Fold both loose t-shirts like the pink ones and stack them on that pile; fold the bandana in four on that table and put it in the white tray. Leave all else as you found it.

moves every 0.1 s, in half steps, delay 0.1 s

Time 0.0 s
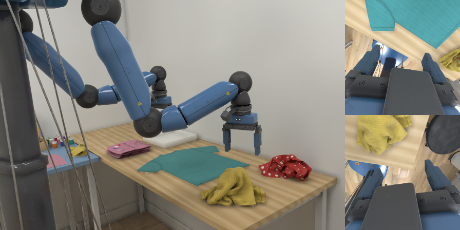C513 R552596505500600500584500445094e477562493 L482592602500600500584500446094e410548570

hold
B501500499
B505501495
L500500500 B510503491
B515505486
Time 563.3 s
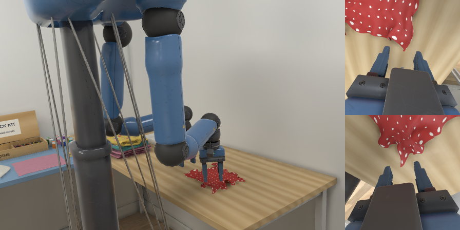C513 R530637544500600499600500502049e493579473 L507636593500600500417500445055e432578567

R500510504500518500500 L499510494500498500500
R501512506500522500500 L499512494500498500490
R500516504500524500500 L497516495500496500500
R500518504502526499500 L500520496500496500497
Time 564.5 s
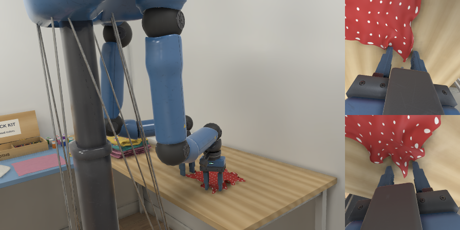C513 R531647545499600500595501469043e494579475 L507647591499600499418499442042e432578567

hold
R500500500
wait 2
L500502500
R500504500 L500504500
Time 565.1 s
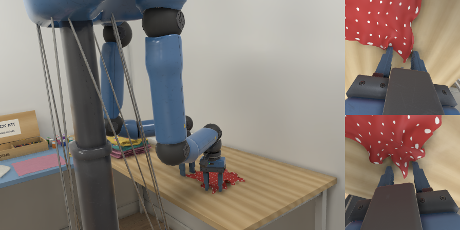C513 R531647545499600500595501469043e494579475 L507647591499600499418499442042e432578567

R498506501 L500506500
hold
R500500500
L500500500500498500500
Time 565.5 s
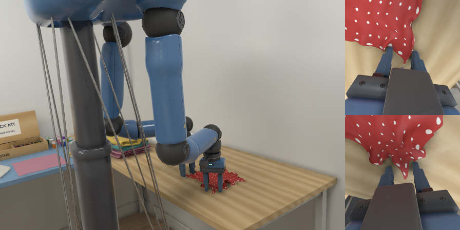C513 R531648545499600500595501469043e494579475 L507648591499600500418499442042e432578567

R500502500 L500502500
hold
hold
R500504500
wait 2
R499502498500500500493 L500502500500500500493
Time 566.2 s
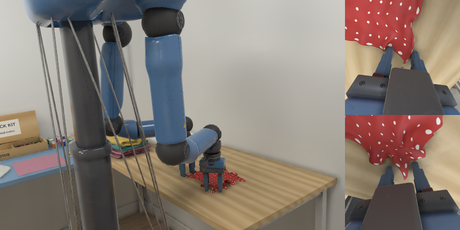C513 R531648545500600500595500469043e494579475 L507648591500600500419500441042e432578567

hold
R500502500
hold
hold
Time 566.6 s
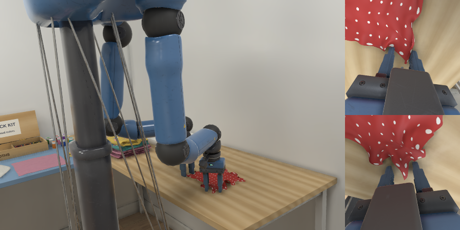C513 R531648545500600500595500469040e494579475 L507648591500600500419500441035e432578567

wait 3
R500504500
hold
hold
R500502500
L498504501
hold
L499502498
hold
